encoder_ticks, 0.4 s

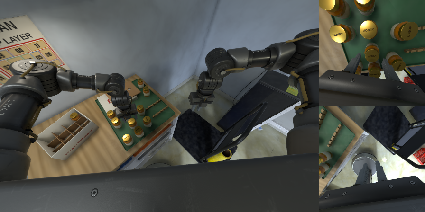R joints 98 37 -107 122 -76 -1 -6, 440 -240 222, 0 0 -100, 0 -100 0, 22. L joints 86 21 -110 106 -70 -10 9, 459 152 121, 0 0 -100, 25 -97 0, 62. Torso joints 823. Base. Head -5 55. Camera 122 -6 728, 57 -5 -82, -8 -100 0
3161,2465,832,3435,1181,2039,1979,22,3023,2286,792,3253,1251,1936,2146,62,823,0,0,2048,1995,2673

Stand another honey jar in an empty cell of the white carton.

3161,2465,832,3435,1181,2039,1980,22,2996,2277,767,3217,1287,1915,2117,62,822,0,0,2048,1995,2673
